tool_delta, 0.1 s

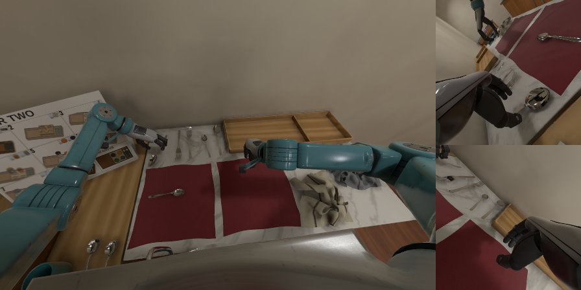R 120 475 292, 0 100 0, -11 0 99, 30, tips 15 24 124, 21 69 126, 4 69 125. L -276 515 382, 0 99 14, -100 0 -3, 46, tips 15 -16 124, 21 -77 125, 4 -78 125. Base. Camera 1402, 0 79 61, 100 0 0

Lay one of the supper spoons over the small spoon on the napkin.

R500500500500500500501t500500500i500500500m500500500 L502500501500501501499t500499500i500500500m500500500 B500500500
